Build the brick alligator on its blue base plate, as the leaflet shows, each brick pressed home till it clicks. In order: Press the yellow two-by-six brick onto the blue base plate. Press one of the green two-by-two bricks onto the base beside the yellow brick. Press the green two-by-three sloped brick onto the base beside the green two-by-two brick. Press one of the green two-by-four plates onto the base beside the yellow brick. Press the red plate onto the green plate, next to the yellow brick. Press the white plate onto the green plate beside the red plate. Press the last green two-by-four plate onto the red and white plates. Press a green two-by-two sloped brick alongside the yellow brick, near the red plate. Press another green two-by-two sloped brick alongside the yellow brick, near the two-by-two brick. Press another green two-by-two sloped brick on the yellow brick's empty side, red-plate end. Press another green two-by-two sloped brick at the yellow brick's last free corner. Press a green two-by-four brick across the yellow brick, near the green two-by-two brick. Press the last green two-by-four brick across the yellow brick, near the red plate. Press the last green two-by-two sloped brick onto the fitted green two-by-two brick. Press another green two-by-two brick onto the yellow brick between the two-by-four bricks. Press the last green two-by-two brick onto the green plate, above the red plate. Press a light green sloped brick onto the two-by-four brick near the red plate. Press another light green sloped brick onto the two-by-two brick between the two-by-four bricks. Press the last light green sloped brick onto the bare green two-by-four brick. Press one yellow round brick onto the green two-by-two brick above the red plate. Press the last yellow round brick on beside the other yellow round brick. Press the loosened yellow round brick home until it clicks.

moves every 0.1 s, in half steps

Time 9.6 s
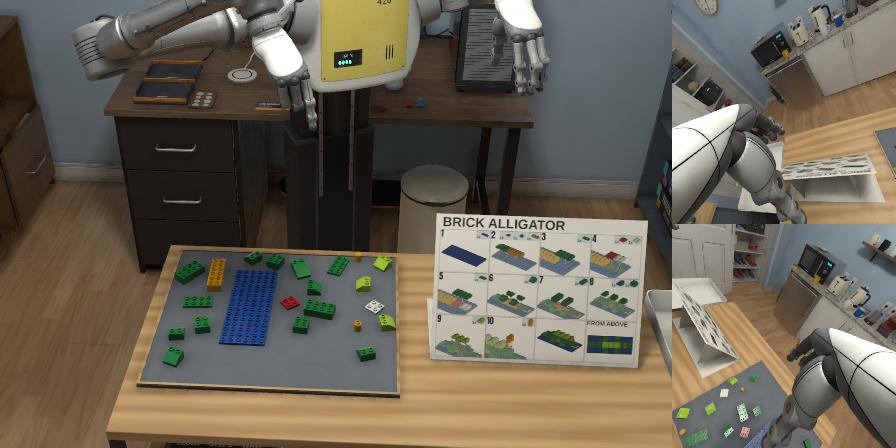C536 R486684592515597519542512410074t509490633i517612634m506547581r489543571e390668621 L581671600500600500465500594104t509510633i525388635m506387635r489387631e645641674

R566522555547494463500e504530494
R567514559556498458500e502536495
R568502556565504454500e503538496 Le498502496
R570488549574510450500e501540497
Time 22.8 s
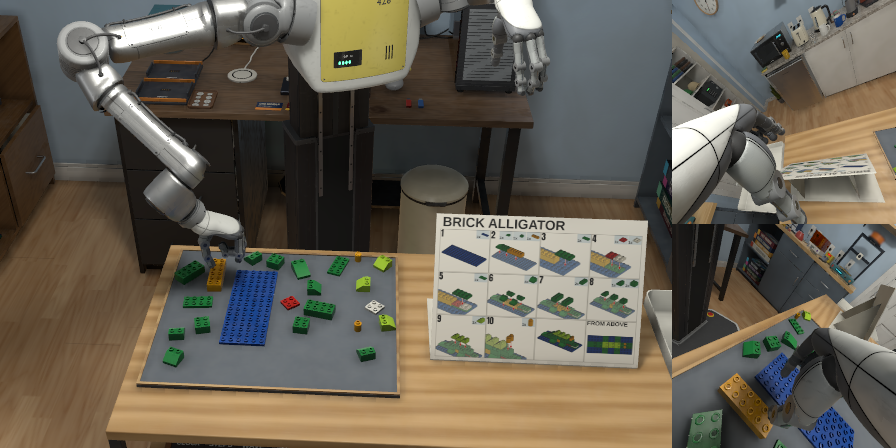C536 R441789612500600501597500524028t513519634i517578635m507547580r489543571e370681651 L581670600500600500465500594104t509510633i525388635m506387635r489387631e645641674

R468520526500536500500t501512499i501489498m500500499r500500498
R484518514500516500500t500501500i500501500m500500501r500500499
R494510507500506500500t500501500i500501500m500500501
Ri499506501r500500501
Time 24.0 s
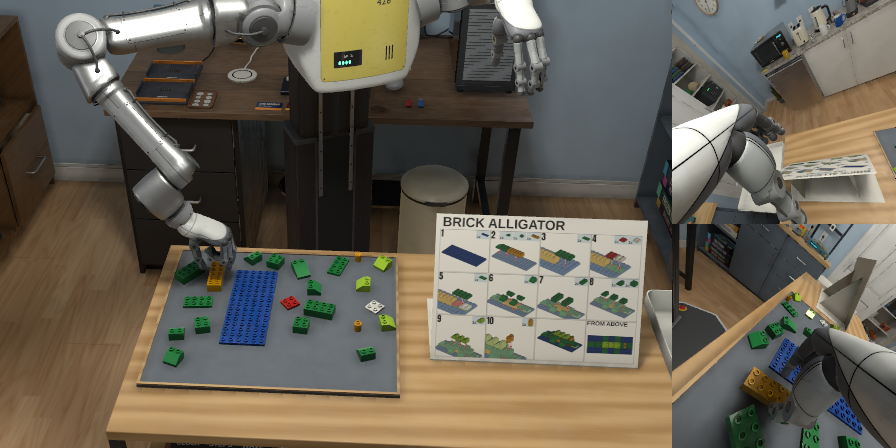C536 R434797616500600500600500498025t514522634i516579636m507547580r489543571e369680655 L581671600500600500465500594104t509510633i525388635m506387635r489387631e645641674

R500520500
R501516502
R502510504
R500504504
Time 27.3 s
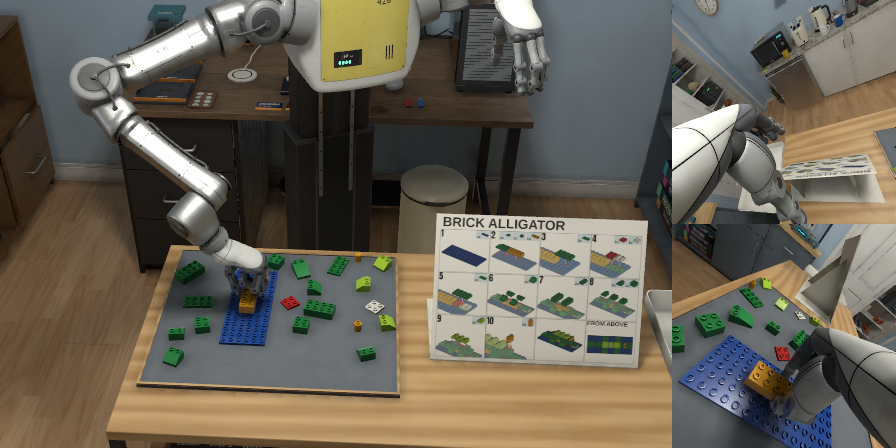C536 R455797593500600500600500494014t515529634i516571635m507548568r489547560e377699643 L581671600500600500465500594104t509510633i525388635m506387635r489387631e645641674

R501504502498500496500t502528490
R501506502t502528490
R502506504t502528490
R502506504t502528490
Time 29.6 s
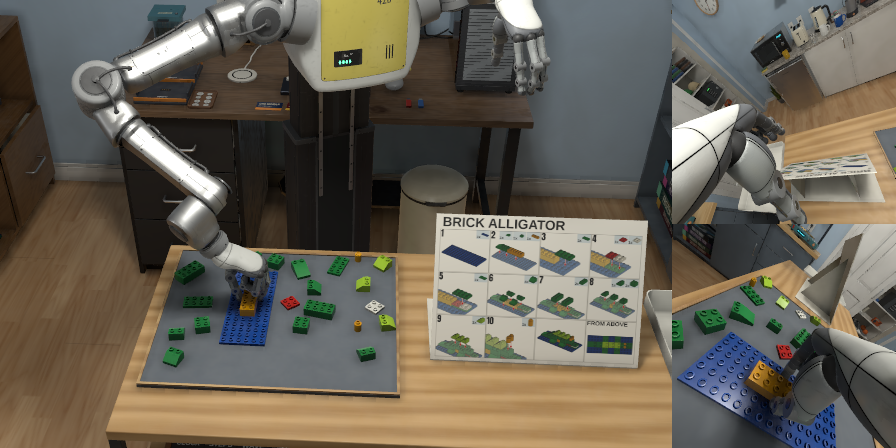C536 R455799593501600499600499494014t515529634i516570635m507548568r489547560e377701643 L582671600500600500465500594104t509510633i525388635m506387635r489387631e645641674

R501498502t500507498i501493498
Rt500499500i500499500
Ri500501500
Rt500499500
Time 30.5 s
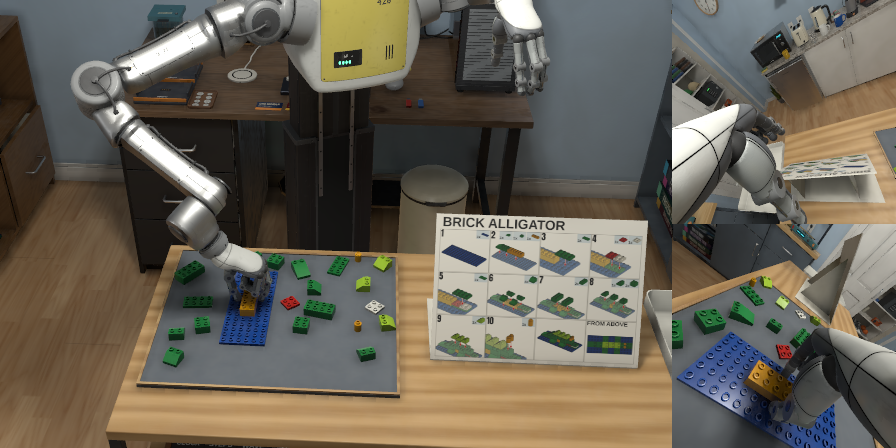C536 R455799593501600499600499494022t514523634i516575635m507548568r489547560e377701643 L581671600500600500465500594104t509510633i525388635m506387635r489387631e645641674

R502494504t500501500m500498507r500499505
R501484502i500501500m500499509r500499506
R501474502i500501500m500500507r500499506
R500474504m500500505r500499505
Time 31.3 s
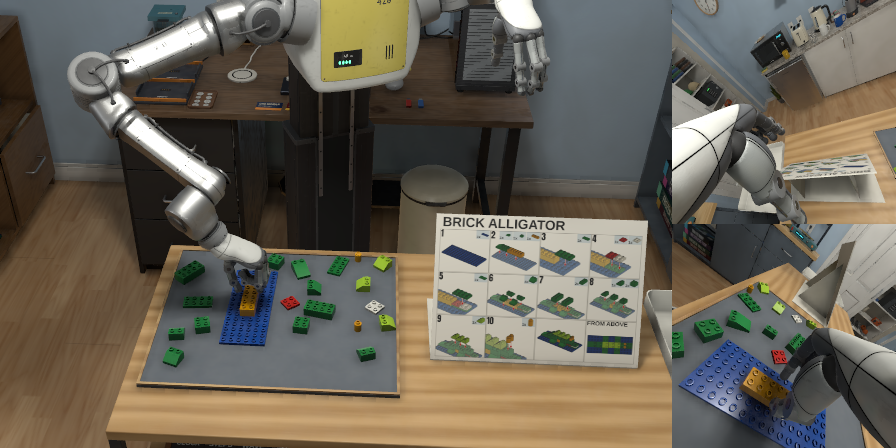C536 R455793593501600499600499493016t515528634i516573635m507547580r489543572e376696643 L581671600500600500465500594104t509510633i525388635m506387635r489387631e645641674

Rt500503500i500495500
Rt500503500i500495500
R501500502t500503500i500495500
Rt501503500i501495500
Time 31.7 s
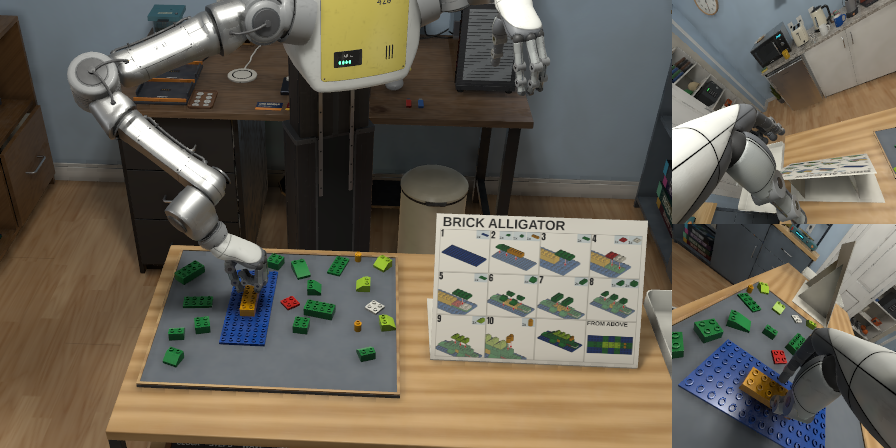C536 R455793593501600499600499493010t515531634i516568635m507547580r489543572e376696643 L581671600500600500465500594104t509510633i525388635m506387635r489387631e645641674

R501500502t501503500i501495500
R501502502t501503500i501495500
Rt500503500i500495500
R502502504t500503500i500495500
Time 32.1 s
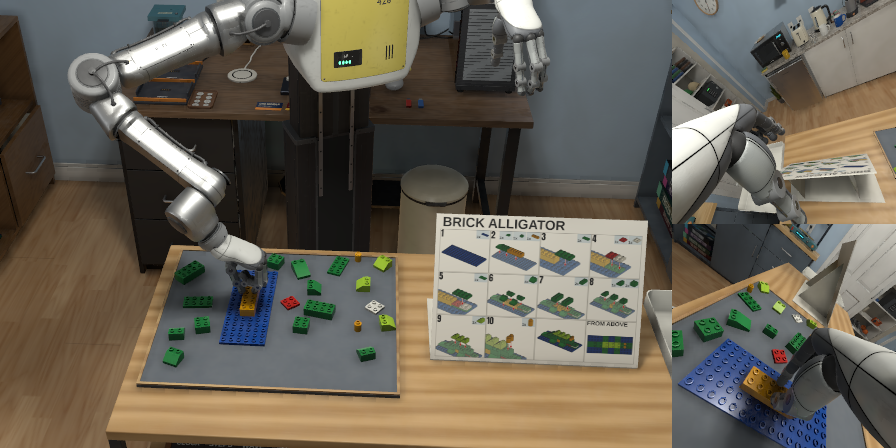C536 R455794593501600499600499494004t516534634i517562636m507547580r489543572e376697643 L581671600500600500465500594104t509510633i525388635m506387635r489387631e645641674

Rt500504500i500495500
R502502504i501495500
R501502502t501504501
R499504503t501504500
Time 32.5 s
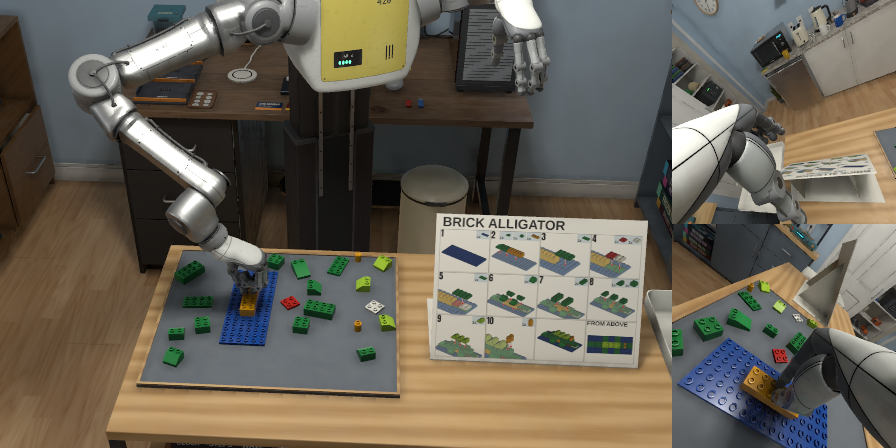C536 R455795593501600499600499494000t517539635i518557636m507547580r489543572e376697643 L581671600500600500465500594104t509510633i525388635m506387635r489387631e645641674

R500506504t501505500
R500518504t500502500i500498500
R500530504t501508497i501491497m500500499r500500499
R497538504t501509497i502489497m500500497r500500497
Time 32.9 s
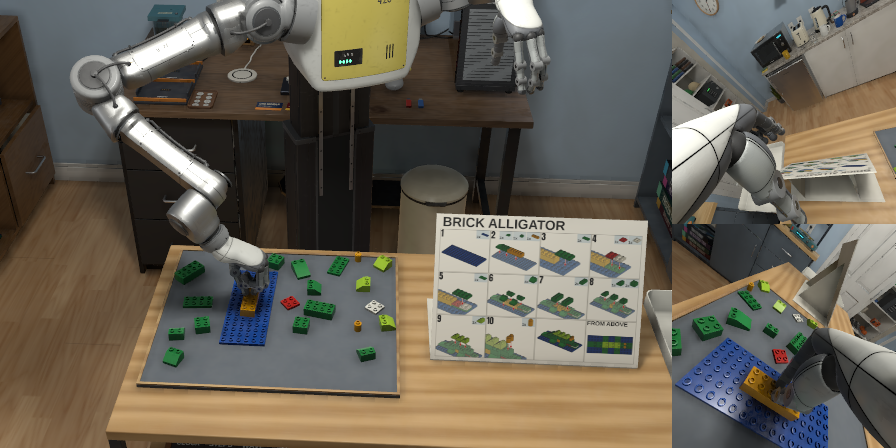C536 R456795593501600498600499493000t517539635i518556636m507547580r489543571e376699643 L582670601500600500465500594104t509510633i525388635m506387635r489387631e645641674

R495544503t501511496i502489496
R495544503t501513496i502489496m500500497r500500497
R493540503t502516495i502491496m500500497r500501497
R491526504t502518495i502490496m500500497
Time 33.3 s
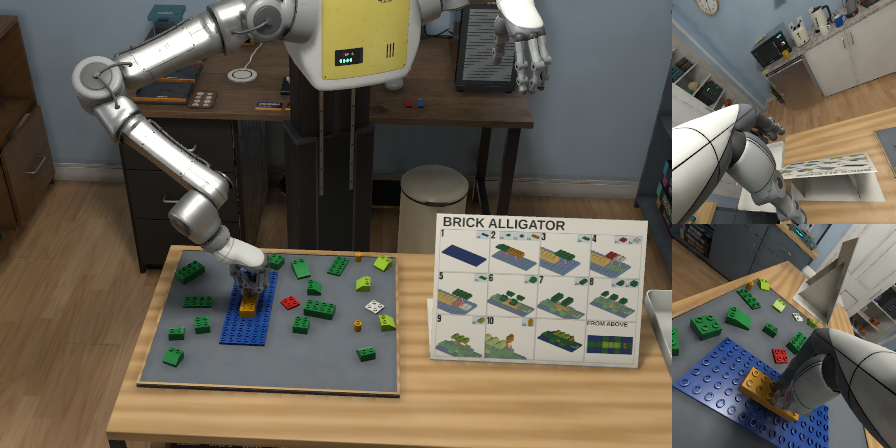C536 R456796593501600498600499493000t516536635i519552634m507547576r489544567e377700643 L582671601500600500465500594104t509510633i525388635m506387635r489387631e645641674

R491508504t502519494i502489496m500500497r500501498
R491492504t502520494i502488495m500501498r500501498
R494478505t502519494i502487495
R498468501t501511496i501496498m500500501r500500501
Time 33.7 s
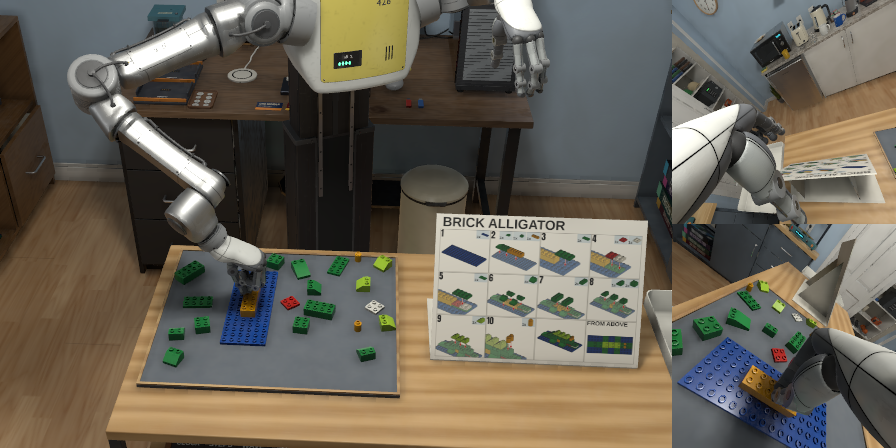C536 R455793592501600499600499493000t517539635i519550634m507548573r489545565e376697643 L581671600500600500465500594104t509510633i525388635m506387635r489387631e645641674

R502468495500500500500t500502498i498511502m500499504r500499504
R504476489t499495500i498516502m500500506r500499505
R503486488t499494500i497517502m500500505r500499505
R500494491i498515501
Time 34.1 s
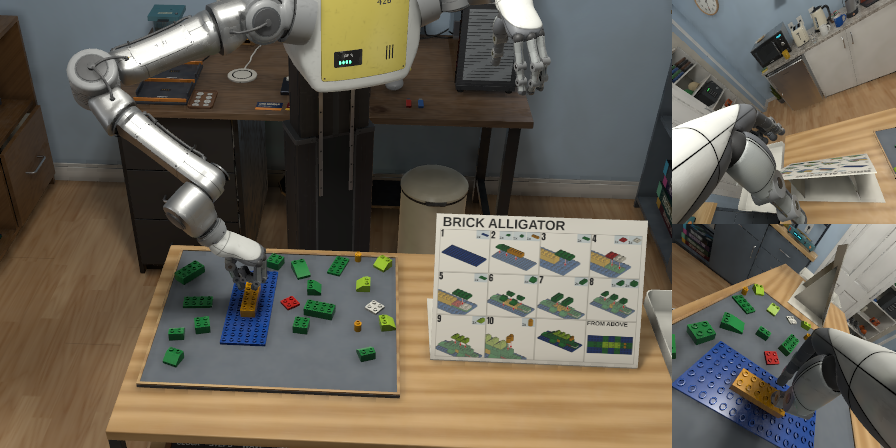C536 R455789590501600499600499493005t516535634i517565636m507547579r489544571e376694643 L582670600500600500465500594104t509510633i525388635m506387635r489387631e645641674

Ri500505499
Ri500501499
hold
Rt500499500i500501500
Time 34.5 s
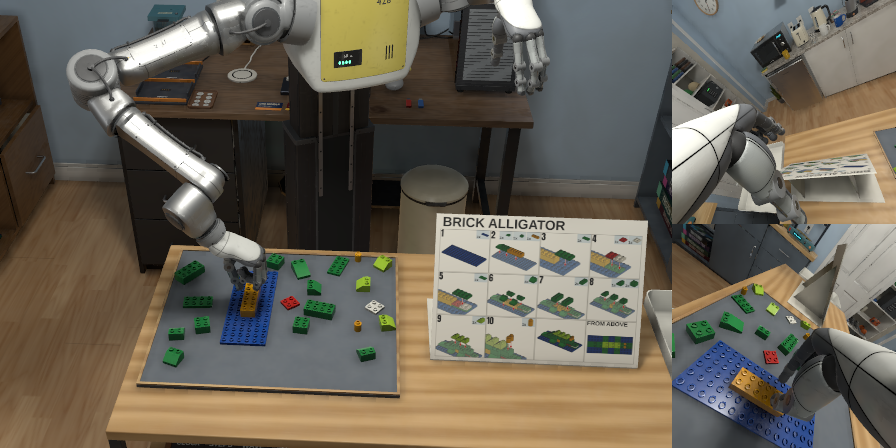C536 R455789590501600499600499493008t516533634i517568635m507547580r489543572e376694642 L581670600500600500465500594104t509510633i525388635m506387635r489387631e645641674

R506500499t499496500i499505500
R514502493500502500500t499492500i500508500
R538504482500504500500t498490500i499510500
R561504469501506502500
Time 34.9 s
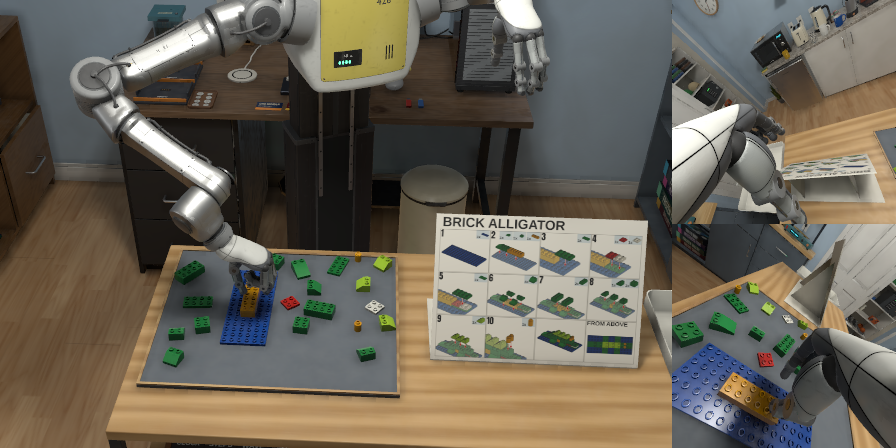C536 R460790587501600500600499491021t514524634i516577635m507547580r489543572e378698641 L581670600500600500465500594104t509510633i525388635m506387635r489387631e645641674

R582500459501510502500i500504500
R592498452498512501500
R585504456498510501500
R572510464498508501500
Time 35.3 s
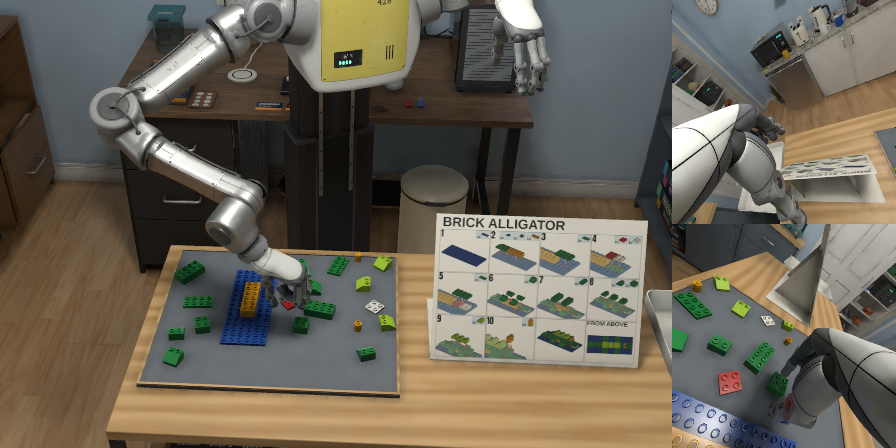C536 R479791576500600501599501484025t514522634i516579635m507547580r489543572e388711632 L582671600500600500465500594104t509510633i525388635m506387635r489387631e645641674

R547516478
R523516492
R509508500497502499500
hold
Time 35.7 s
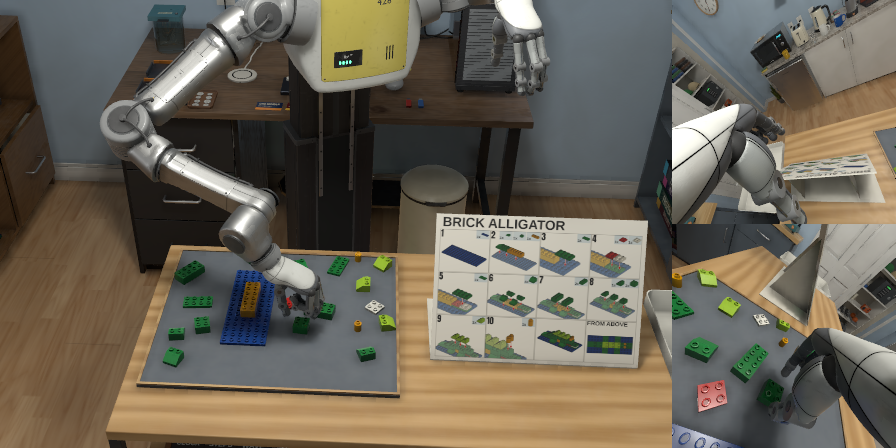C536 R483794574500600500598500482025t514522634i516579635m507547580r489543572e393716629 L581671600500600500465500594104t509510633i525388635m506387635r489387631e645641674

hold
R501500502
hold
R502502499
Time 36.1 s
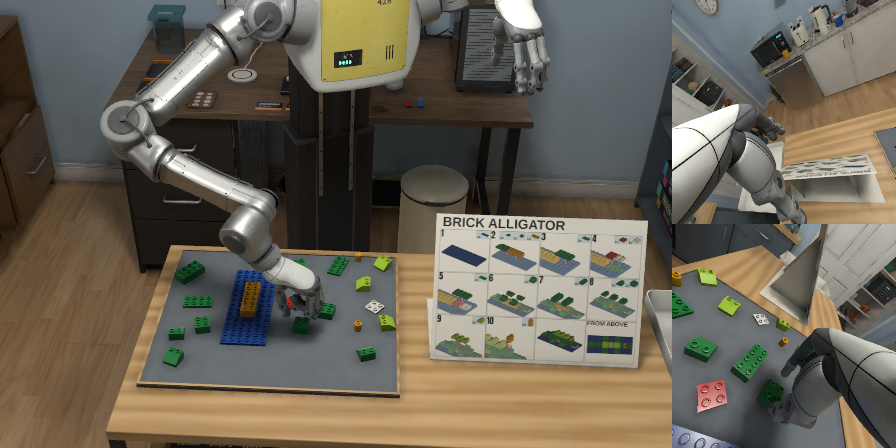C536 R483795574500600500598500482025t514522634i516579635m507547580r489543572e393717629 L581671600500600500465500594104t509510633i525388635m506387635r489387631e645641674

R502508499
R503516501
R501522502
R501520502500500500500
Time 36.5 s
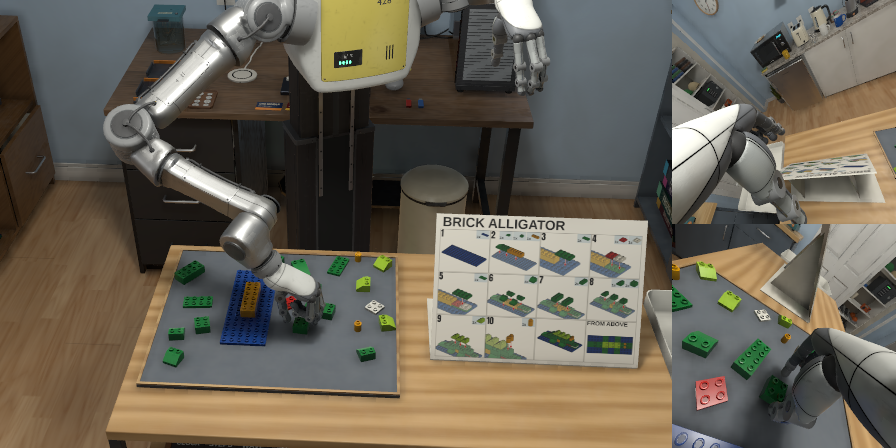C536 R483798573500600500598500482025t514522634i516579635m507547580r489543572e395719629 L581671600500600500465500594104t509510633i525388635m506387635r489387631e645641674

R502514504
R502508504
R501506502
hold
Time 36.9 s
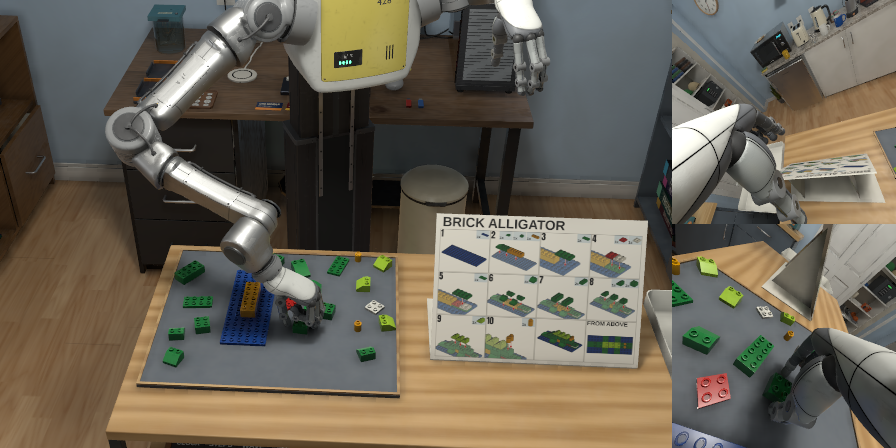C536 R483801574500600500598500482025t514522634i516579635m507547580r489543572e396720629 L581671600500600500465500594104t509510633i525388635m506387635r489387631e645641674

hold
Rt501503500i500499500
Rt501506500i500496500
Rt501506500
Rt501505500i500496500
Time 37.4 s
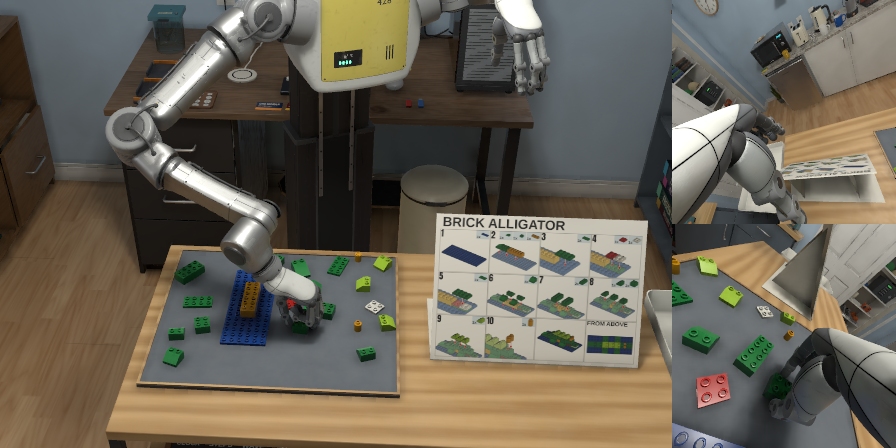C536 R484801573500600500598500482018t515527634i517576635m507547580r489543572e396720629 L581671600500600500465500594104t509510633i525388635m506387635r489387631e645641674

Rt501504500i500496500
Rt501504500i500496500
Rt500504499i500496499
Rt501514496i502486496m500500498r500500497
Rt502524492i503476492m500500496
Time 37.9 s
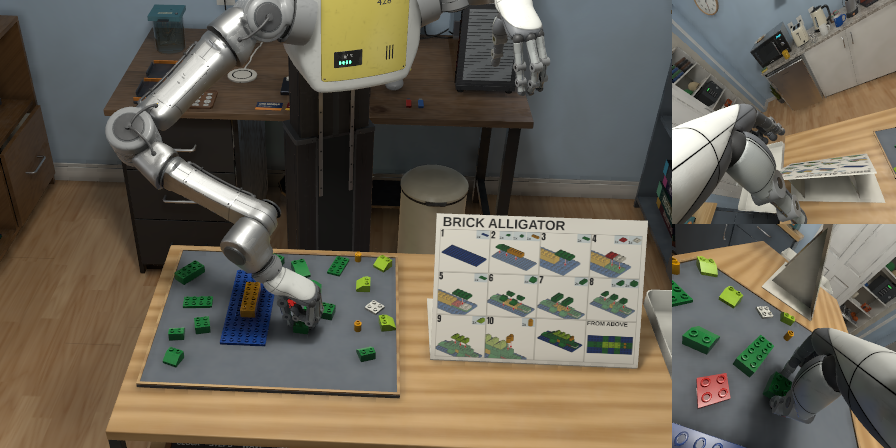C536 R484801573500600500598500482013t515530634i517573635m507547579r489544570e396720629 L581671600500600500465500594104t509510633i525388635m506387635r489387631e645641674

Rt503527490i504474490r500500497
R499496503t503527490i504473490m500500497r500500497
R495482504t502527491m500500497r500500497
R486468504500498500500t502526491m500500497r500500497
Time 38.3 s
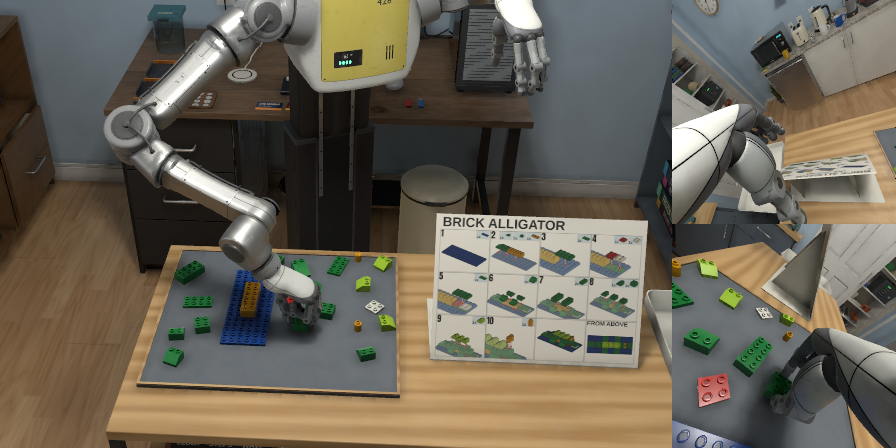C536 R483799574500600500598500482013t515531634i517573635m507547574r489544566e395719629 L581671600500600500465500594104t509510633i525388635m506387635r489387631e645641674

R463458506500496500500t502527491m500500497r500501497
R440456508500492500500t503527490m500500497r500501497
R418472510502490499500t503527490m500500497r500501497
R406490511502488499500t502527490m500500497r500501497
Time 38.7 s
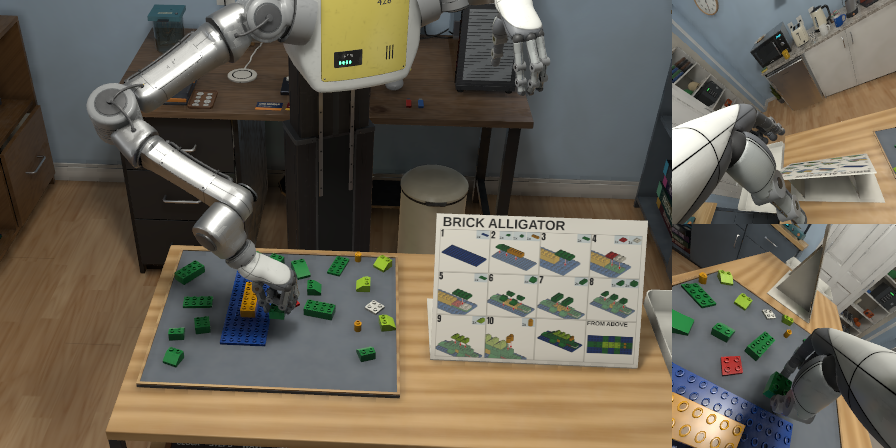C536 R468792575500600500599500488012t515531634i517573635m507547570r489545562e387709632 L581671600500600500465500594104t509510633i525388635m506387635r489387631e645641674

R411498509500490500500t502527491i504473491m500501497
R426498508500492500500t502527491r500501498
R454496506t502527491m500501499r500501499
R478498506501496502500t502527490
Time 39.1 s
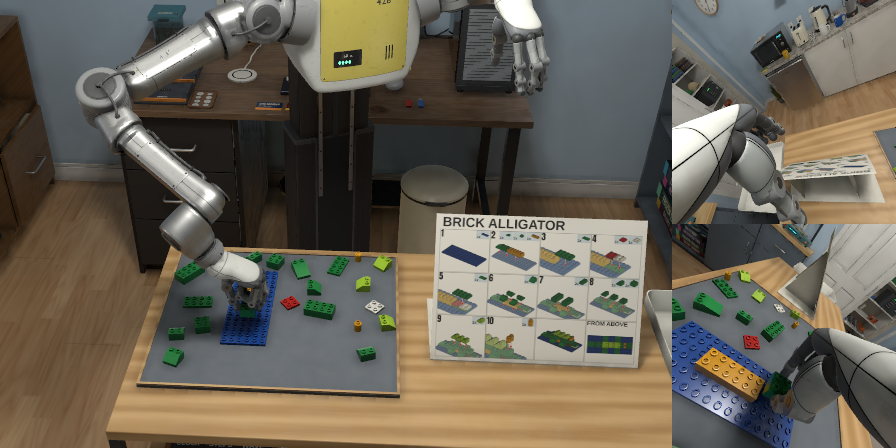C536 R455792576501600500600499493013t515531634i518573635m507548568r489546560e381702637 L581670600500600500465500594104t509510633i525388635m506387635r489387631e645641674

R492498502501498502500t502527490
Rt502527490
Rt502527490
Rt502526490
Rt502526490i503473490
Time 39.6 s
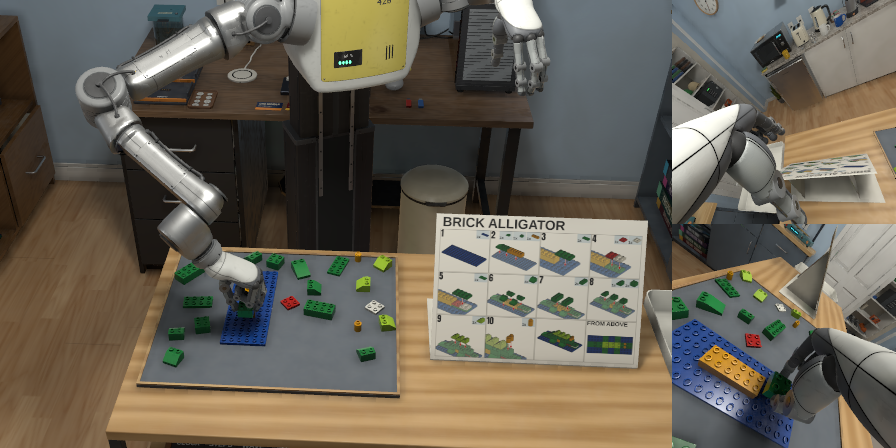C536 R454792576500600500600500494013t515531634i518573635m507548568r489546560e381702637 L581671600500600500465500594104t509510633i525388635m506387635r489387631e645641674

R500500504497502499500t502526491
R499504503497504499500t502526491
R499510503499504498500t502526491
R502516504t502527490
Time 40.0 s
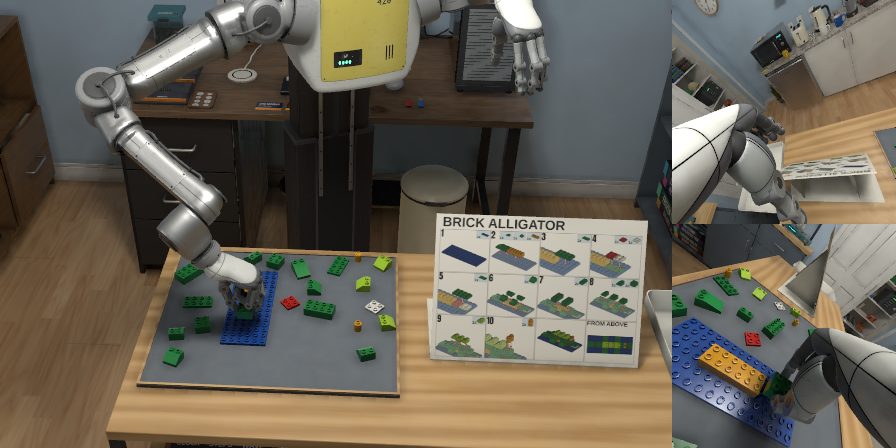C536 R454794576501600499600499492013t515531634i516573635m507548568r489546560e381703637 L581670600500600500465500594104t509510633i525388635m506387635r489387631e645641674

R502520504t502527490e508512494
R502518504t502527491
R502512504498500501500t502526491
R501508506t502526490
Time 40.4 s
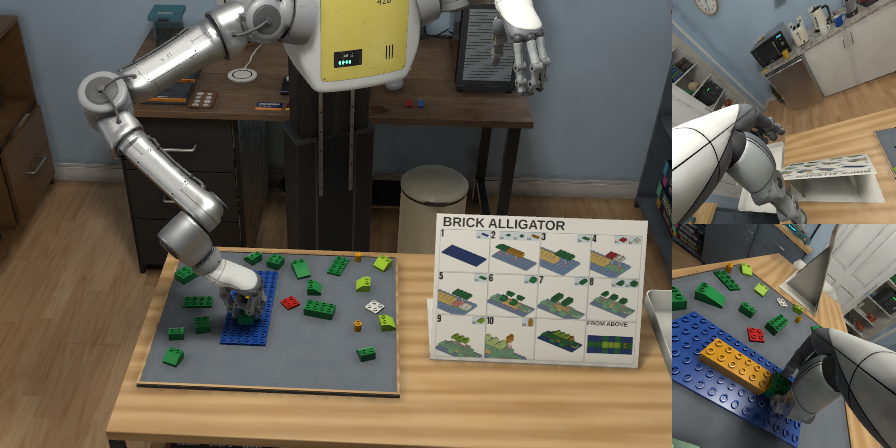C536 R454798576501600499600499491013t515531634i516573635m507548568r489546560e382704637 L581671600500600500465500594104t509510633i525388635m506387635r489387631e645641674

R500506504t502527490
R501506502t502527490
R501504502t502526491
Rt502527491
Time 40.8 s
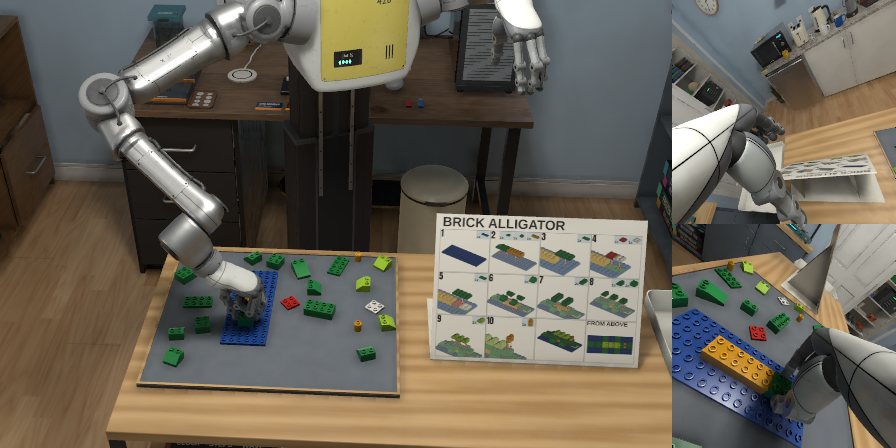C536 R454799577501600499600499491013t515531634i516572635m507548568r489546560e382705637 L581670600500600500465500594104t509510633i525388635m506387635r489387631e645641674

Rt502527491
Rt502527491
Rt502527490
R501498502500498500500t501527490
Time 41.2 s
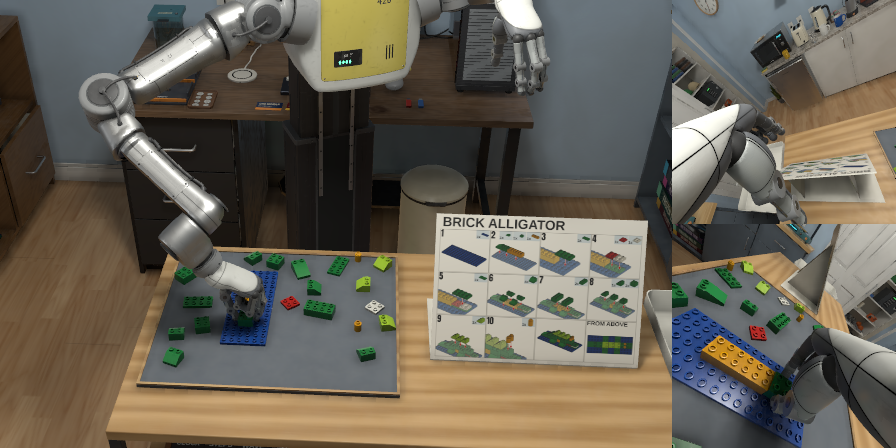C536 R454799576501600499600499492013t515531634i516572635m507548568r489546560e382705637 L581671600500600500465500594104t509510633i525388635m506387635r489387631e645641674

R502496504500496500500t501527491
Rt501527491
R501498502500498500500t501527490
R501500502t501527490
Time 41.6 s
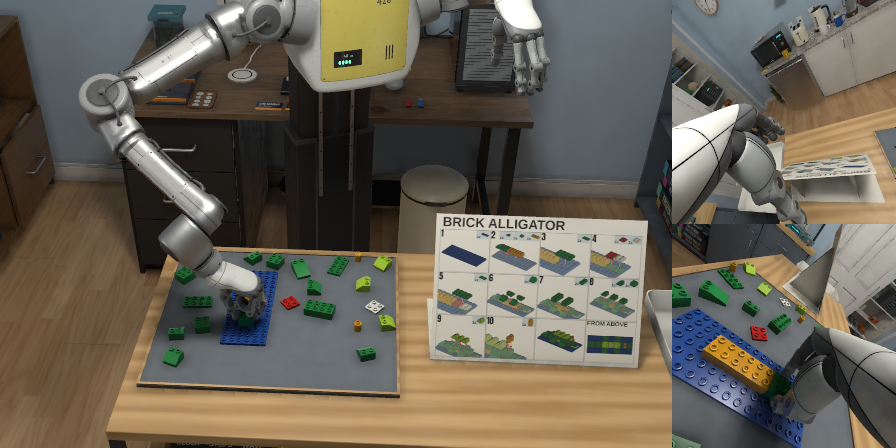C536 R454799577501600499600498494013t515531634i516572635m507548568r489546560e382706637 L581671600500600500465500594104t509510633i525388635m506387635r489387631e645641674

R501504502t501527490
R501510502t501527490
R499516503t501527491
R500520504t501527491
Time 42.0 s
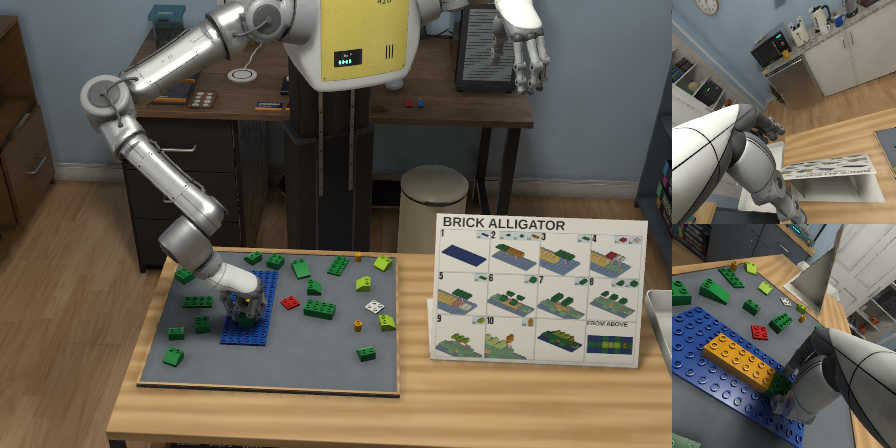C536 R454800577502600499600498494013t515531634i516572635m507548568r489546560e383707637 L581670601500600500465500594104t509510633i525388635m506387635r489387631e645641674

R502520504t501527491
R499522503t503527491
Rt503527491
Rt503527491
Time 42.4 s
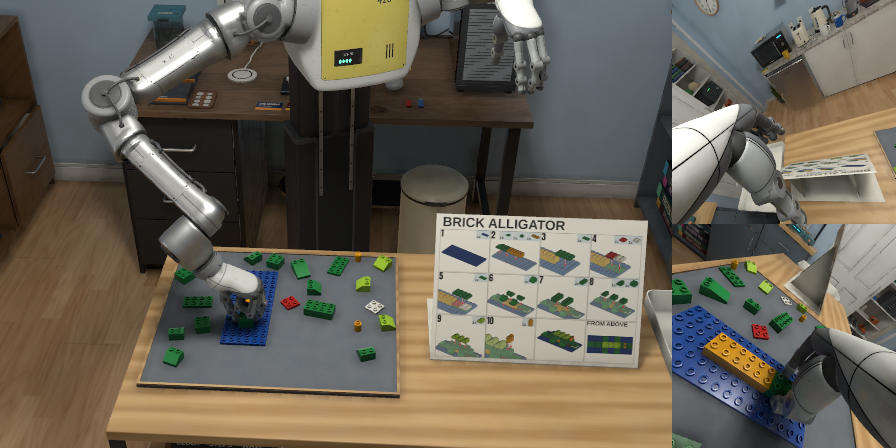C536 R454800577501600498600499494013t515531634i516572635m507548568r489546560e383707637 L582670601500600500465500594104t509510633i525388635m506387635r489387631e645641674

Rt503527491
R499520503t503527491
R499508503t503527491
R499498503t502521494i503480494
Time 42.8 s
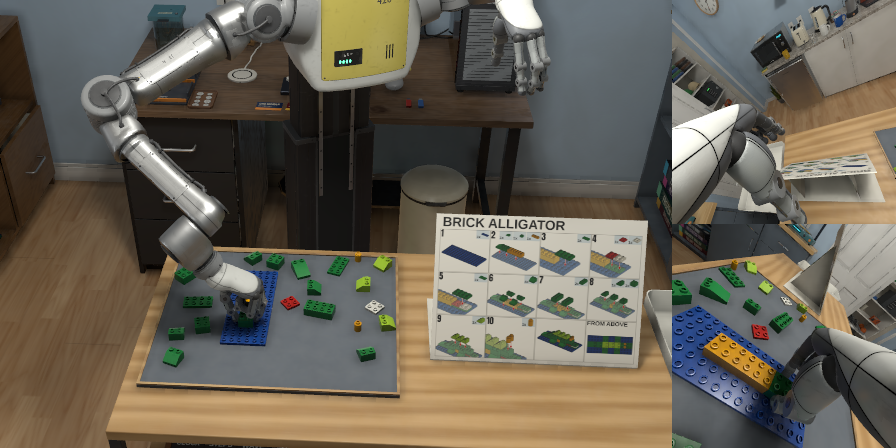C536 R454800577501600498600499494013t515531634i516572635m507548568r489546560e383707637 L582671601500600500465500594104t509510633i525388635m506387635r489387631e645641674

R499498503t500507498i501493498
R500498504t500500499i500501500
Rt500499500
hold
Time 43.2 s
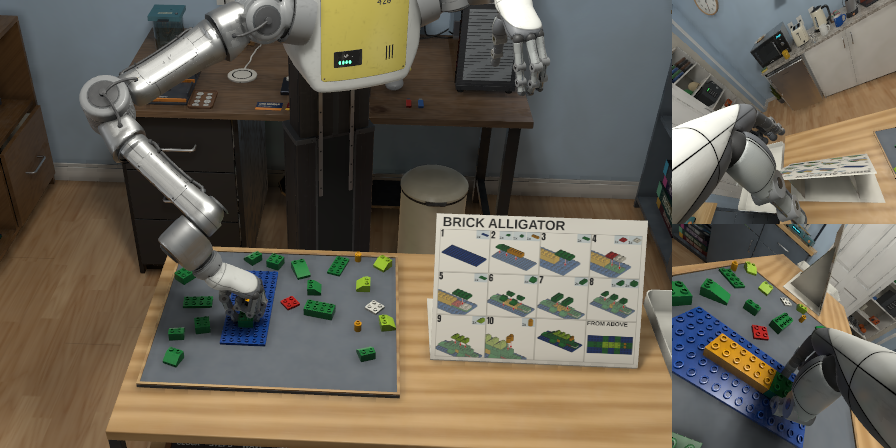C536 R454800577501600499600498494016t515529634i516575635m507548568r489546560e383706637 L581670600500600500465500594104t509510633i525388635m506387635r489387631e645641674

R501498502t500499500i501500500
R501496502t500498500i500502500
R501484502
R502470504
R506466508t499495500i500503500m500499504r500498504
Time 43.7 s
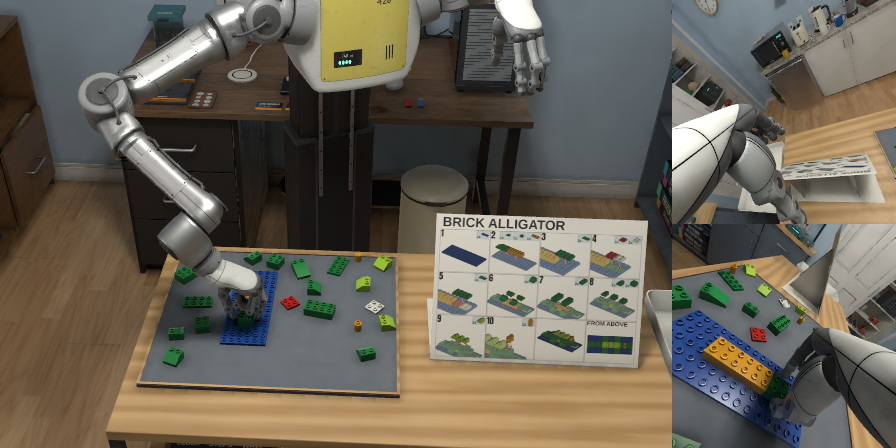C536 R454798577501600499600498494019t515527634i516576635m507548568r489546560e382704637 L581671600500600500465500594104t509510633i525388635m506387635r489387631e645641674

R511472519500496500500i500502500m500498507r500497507
R527484547500488500500m500498508r500498508
R543494573501480502500m500500507r500499506
R559498598501474502500m500501505r500500504
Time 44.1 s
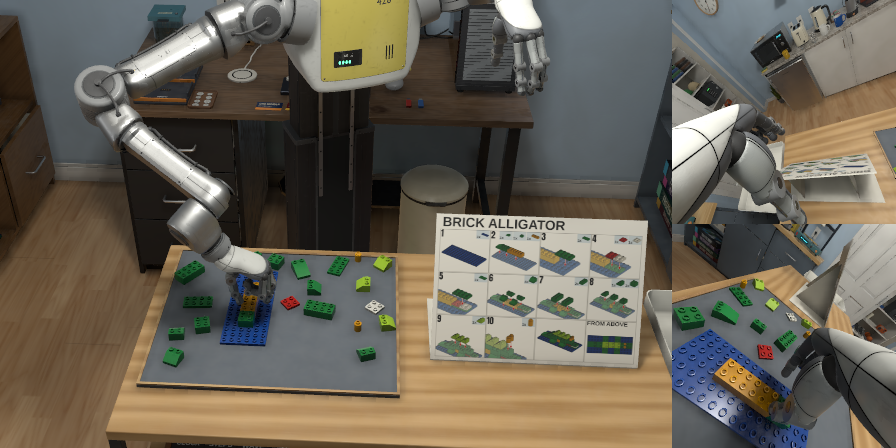C536 R459793586501600499600499502023t514523634i516578635m507546577r489543568e380702638 L581671600500600500465500594104t509510633i525388635m506387635r489387631e645641674

R567498614500470500500
R570498620502470499500r500500502
R571500617503470501500m499500501r500500501
R563500605501472502500
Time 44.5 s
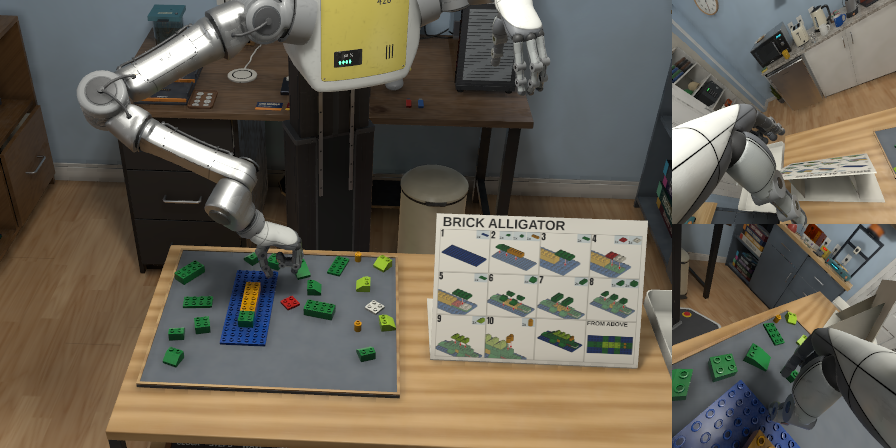C536 R474793610500600499597500524024t514523634i516579635m507547579r489543571e381706640 L581670600500600500465500594104t509510633i525388635m506387635r489387631e645641674

R552500586500478500500
R534502557502486499500
R516504530502492499500
R506504513
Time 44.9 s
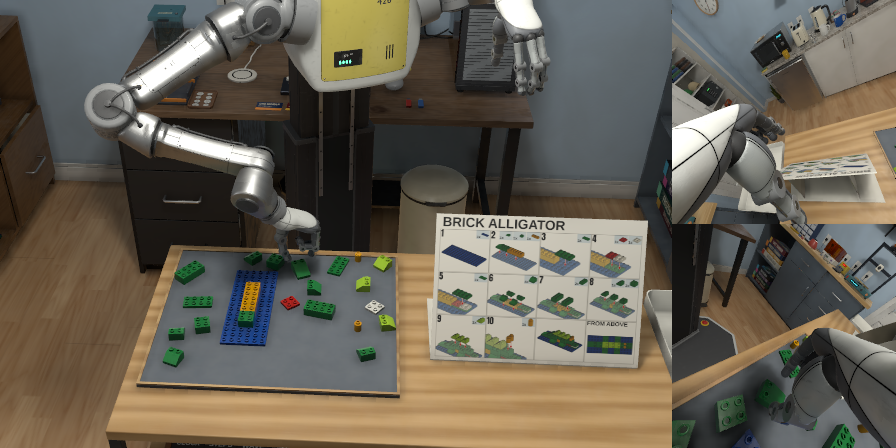C536 R481794623500600500594500535024t514523634i516579635m506547580r489543571e383712640 L581670600500600500465500594104t509510633i525388635m506387635r489387631e645641674

hold
hold
R501498502
hold
R500504500
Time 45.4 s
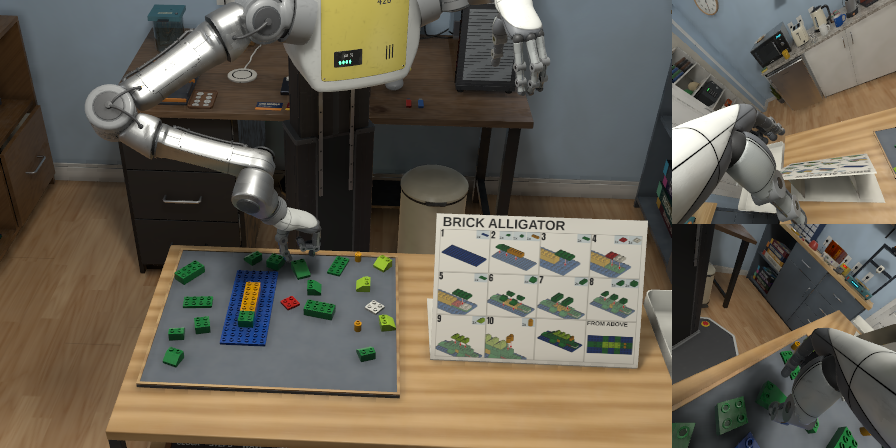C536 R482794623500600500593500536024t514523634i516579635m506547580r489543571e383712640 L581671600500600500465500594104t509510633i525388635m506387635r489387631e645641674

R496510497500502500500
R497516499
R500522500
R501520502
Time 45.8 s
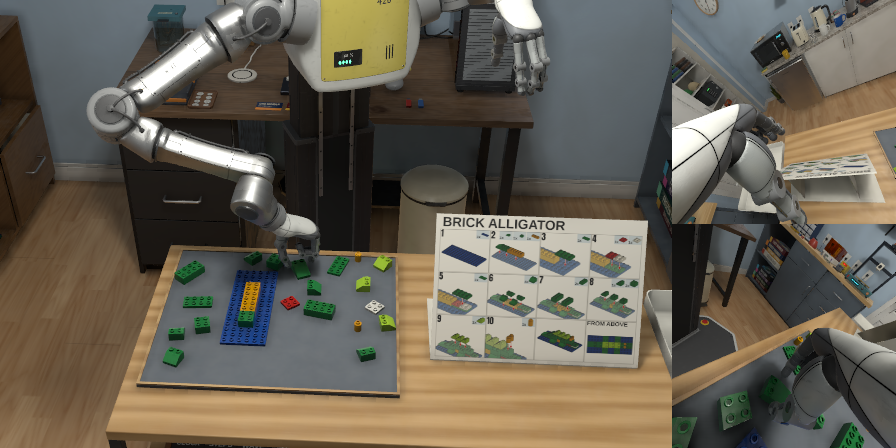C536 R481798623500600500594500535024t514523634i516579635m506547580r489543571e384714641 L581671600500600500465500594104t509510633i525388635m506387635r489387631e645641674

R502514504
R502510504
R501506502i500499500
Rt500504500i500496500
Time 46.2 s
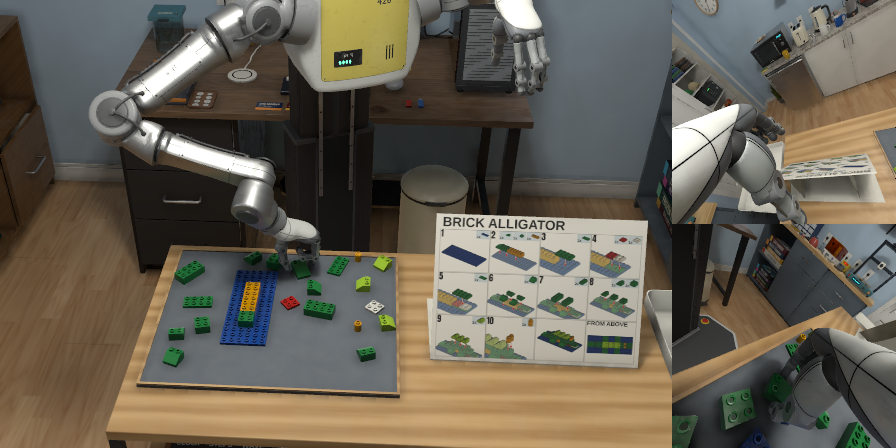C536 R481801623500600500594500535024t514523634i516578635m506547580r489543571e384716641 L581671600500600500465500594104t509510633i525388635m506387635r489387631e645641674

hold
Ri500496500
Rt500503500i500496500
Ri500496500
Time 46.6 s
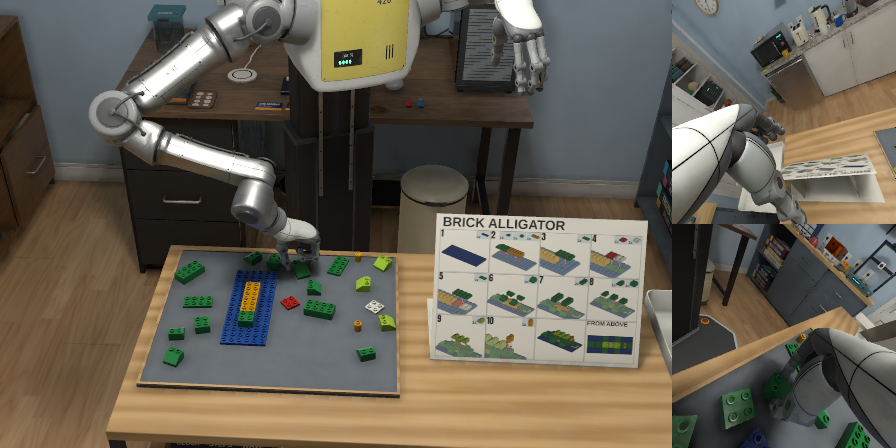C536 R481801623500600500594500535017t515527634i516574635m506547580r489543571e384716641 L581671600500600500465500594104t509510633i525388635m506387635r489387631e645641674

Rt501503500i500496500
Ri499500500
Rt500504500i500495499
Rt501515496i502484495m500500497r500501497
Rt502524492i504474491r500500497
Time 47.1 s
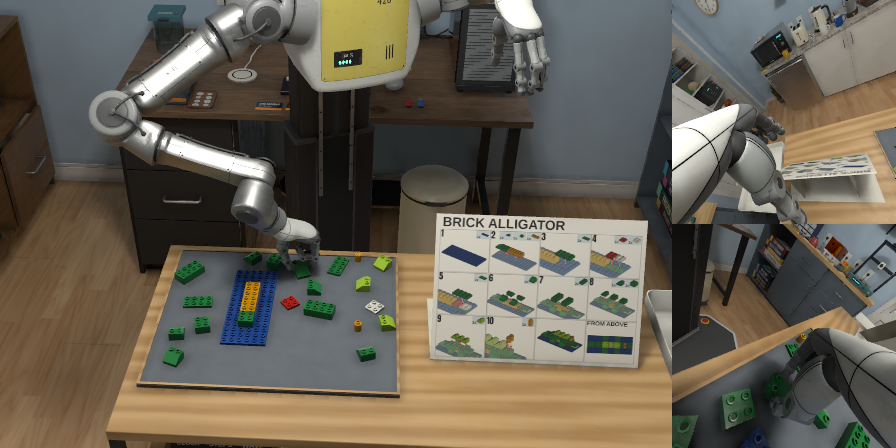C536 R481801623500600500594500535014t515529634i516572635m506547578r489544570e384716641 L581671600500600500465500594104t509510633i525388635m506387635r489387631e645641674

Rt502526491i504474490m500500496r500500497
R499496503t502526491i504473490m500500497r500500497
R500484504t502526491m500500497r500500497
R501470502t502526491m500500497r500500497
